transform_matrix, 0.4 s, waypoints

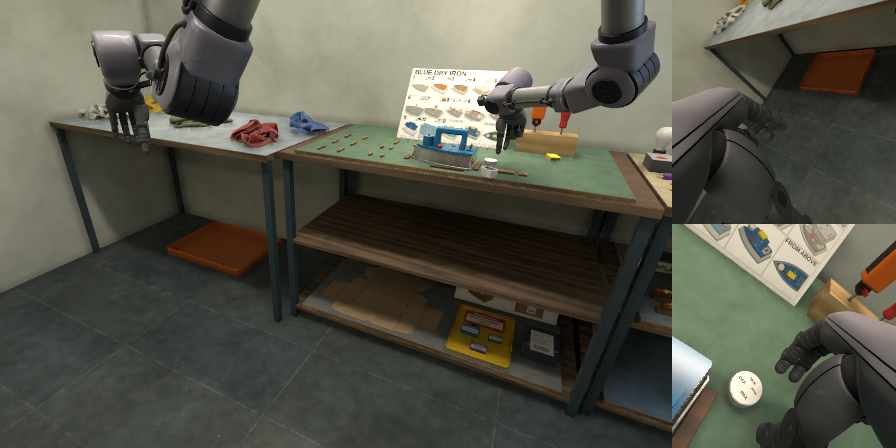R 412 -581 852, 0 0 -100, 52 -85 0, 51, tips 15 14 124, 23 79 126, 5 80 125, -11 40 66, -27 38 60. L 592 425 930, 0 0 -100, -100 0 0, 96, tips 15 12 123, 26 -105 124, 5 -106 125, -16 -106 122, -40 -102 103. Base. Camera -384 433 1141, 80 -42 -43, -47 -88 1
right matrix: 0.855 0.519 0.001 0.412 0.519 -0.855 0.000 -0.581 0.001 0.000 -1.000 0.852; gripper: 0.051; thumb: 0.015 0.014 0.124; index: 0.023 0.079 0.126; middle: 0.005 0.080 0.125; ring: -0.011 0.040 0.066; little: -0.027 0.038 0.060
left matrix: 0.000 -1.000 0.000 0.592 -1.000 0.000 0.000 0.425 0.000 0.000 -1.000 0.930; gripper: 0.096; thumb: 0.015 0.012 0.123; index: 0.026 -0.105 0.124; middle: 0.005 -0.106 0.125; ring: -0.016 -0.106 0.122; little: -0.040 -0.102 0.103
base: 0.000 0.000 0.000

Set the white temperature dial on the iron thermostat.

right matrix: 0.854 0.520 0.001 0.412 0.520 -0.854 0.003 -0.581 0.002 -0.002 -1.000 0.848; gripper: 0.052; thumb: 0.015 0.013 0.124; index: 0.023 0.080 0.126; ring: -0.011 0.040 0.067; little: -0.027 0.037 0.059
left matrix: 0.000 -1.000 0.000 0.592 -1.000 0.000 0.000 0.424 0.000 0.000 -1.000 0.930
